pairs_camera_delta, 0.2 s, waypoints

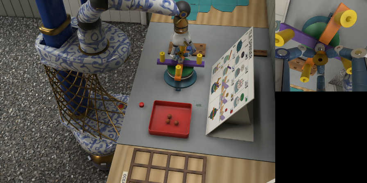R 195 -163 1619, 7 68 73, -98 -10 18, 25, tips 0 -22 131, 17 9 131, -18 9 131. Base. Camera 1228, -7 -67 -73

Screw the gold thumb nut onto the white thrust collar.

position x=+0 y=+3 z=+3 rotation rx=-0.1 ry=+0.2 rz=+0.4 grip=-15 thumb thumb_x=+0 thumb_y=+10 thumb_z=-6 index index_x=-13 index_y=-7 index_z=-8 middle middle_x=+13 middle_y=-6 middle_z=-8 | base forward=+0 left=+0 turn_left=+0.0
